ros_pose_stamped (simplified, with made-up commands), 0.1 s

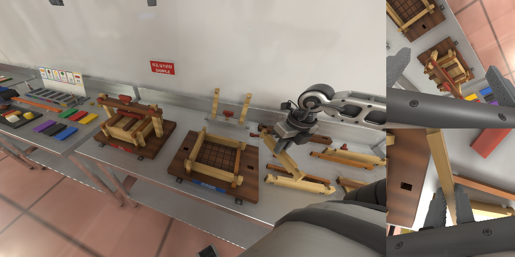R 262 -451 109, 1 -1 -100, -22 -97 1, 13. L 402 -38 504, 0 0 -100, 0 100 0, 110. Base. Head -25 42. Camera 116 -36 489, 67 -32 -67, -42 -91 0
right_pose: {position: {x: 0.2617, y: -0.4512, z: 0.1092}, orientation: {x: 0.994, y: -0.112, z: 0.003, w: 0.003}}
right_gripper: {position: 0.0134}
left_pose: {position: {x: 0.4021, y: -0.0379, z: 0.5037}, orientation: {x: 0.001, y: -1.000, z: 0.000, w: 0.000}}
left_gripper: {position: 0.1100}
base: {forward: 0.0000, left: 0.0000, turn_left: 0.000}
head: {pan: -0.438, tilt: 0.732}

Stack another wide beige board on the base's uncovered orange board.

right_pose: {position: {x: 0.2823, y: -0.4024, z: 0.1172}, orientation: {x: 0.976, y: -0.216, z: 0.004, w: -0.001}}
right_gripper: {position: 0.0004}
left_pose: {position: {x: 0.4022, y: -0.0379, z: 0.5037}, orientation: {x: 0.001, y: -1.000, z: 0.000, w: 0.000}}
